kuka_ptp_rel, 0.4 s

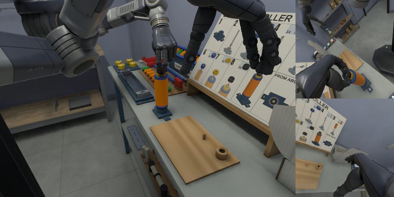R joints -65 82 50 100 -70 -97 -24, 491 -57 307, 0 0 -100, 100 0 0, 96, tips 15 -12 123, 21 106 124, 4 106 125, -13 107 122, -28 104 102. L joints 76 82 -77 97 116 -85 -60, 402 274 193, 0 -1 -100, -14 99 -1, 24, tips 16 -26 124, 24 -65 125, 7 -66 125, -10 -40 58, -21 -40 53. Torso joints 601. Base. Camera 379 -351 412, -4 88 -48, 100 1 -7

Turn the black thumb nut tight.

R: PTP_REL {A1 -0.20, A2 -0.21, A3 0.03, A4 0.28, A5 0.05, A6 0.04, A7 0.00}
L: PTP_REL {A1 -12.55, A2 2.38, A3 -1.54, A4 -12.08, A5 4.23, A6 -17.45, A7 -28.62}
L: GRIP(27.5)
L: SET_thumb({thumb_x 1.2, thumb_y 16.3, thumb_z 4.0})
L: SET_index({index_x 1.0, index_y -9.2, index_z 1.3})
L: SET_middle({middle_x 1.0, middle_y -8.4, middle_z 3.0})
L: SET_ring({ring_x 0.0, ring_y 1.3, ring_z 2.6})
L: SET_little({little_x -0.4, little_y 1.1, little_z 1.2})
SET_torso({t1 1.4})
